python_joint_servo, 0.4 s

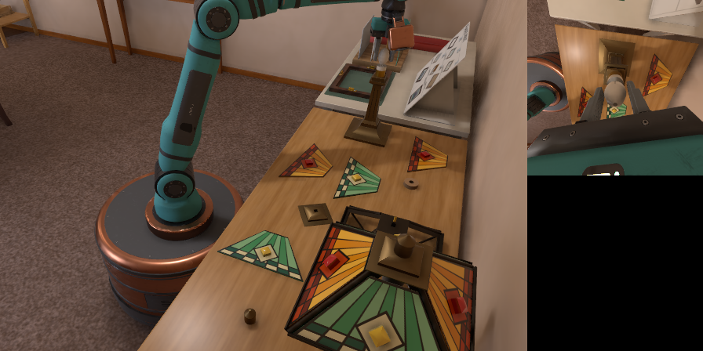R joints -55 14 75 0 91 106, 485 600 296, -1 0 -100, 79 62 0, 41. Base. Camera 1061 -620 809, -53 58 -62, 74 68 1
arm.servo_j([-0.953, 0.238, 1.313, 0.005, 1.589, 1.857])
arm.gripper.move(0.041)
base.move(0.000, 0.000, 0.000)

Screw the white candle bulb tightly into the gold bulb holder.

arm.servo_j([-0.954, 0.236, 1.313, 0.003, 1.586, 0.808])
